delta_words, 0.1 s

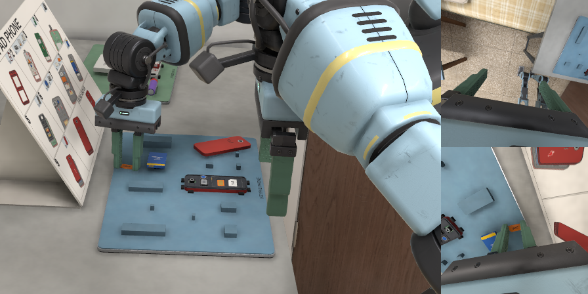R -133 646 1212, -1 100 -5, -98 0 19, 25. L 83 391 718, 0 100 0, -2 0 100, 110. Base. Camera 1467, 3 45 89, 100 -6 0

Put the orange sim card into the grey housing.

R up 1 close 1 L right 0 B500500500
